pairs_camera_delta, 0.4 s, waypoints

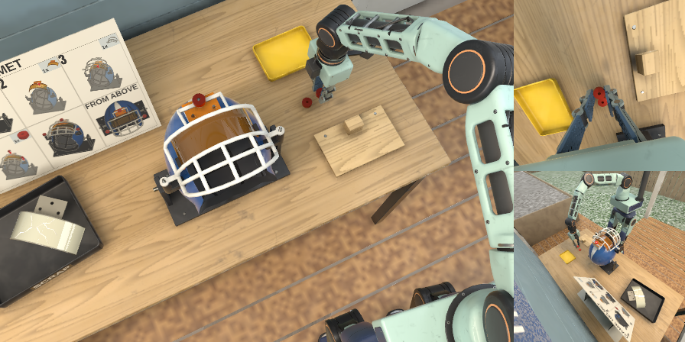R 158 -197 1333, -1 30 95, 42 87 -27, 24. Base. Camera 1976, 0 -31 -95

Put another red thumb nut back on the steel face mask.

position x=-58 y=-25 z=-127 rotation rx=-0.3 ry=-1.1 rz=-4.0 grip=-24 | base forward=+0 left=+0 turn_left=+0.0
